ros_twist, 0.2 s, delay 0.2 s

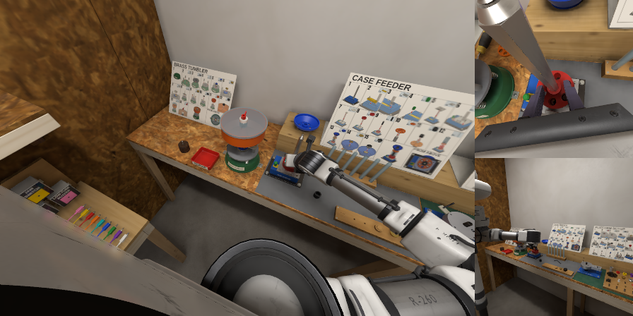R 770 -22 94, 65 18 -74, 27 -96 0, 38. Base. Camera 242 29 670, 60 24 -77, 37 -93 0

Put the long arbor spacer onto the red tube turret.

twist: {linear: {x: -0.090, y: -0.161, z: 0.068}, angular: {x: -0.15, y: 0.26, z: 0.27}}
gripper: {position: 0.035}
cmd_vel: {linear: {x: 0.000, y: 0.000}, angular: {z: 0.00}}
